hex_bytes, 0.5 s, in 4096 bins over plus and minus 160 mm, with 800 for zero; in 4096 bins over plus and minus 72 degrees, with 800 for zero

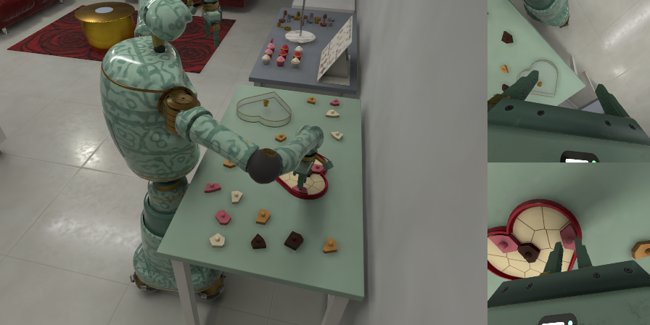R 219 918 911, 0 100 0, -45 0 -89, 24. L -133 623 1491, 0 100 0, -38 0 92, 110. Base. Camera 1842, 0 67 74, 100 -1 0

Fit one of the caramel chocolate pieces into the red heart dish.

558420788802804606A74800800800800800800000800800800
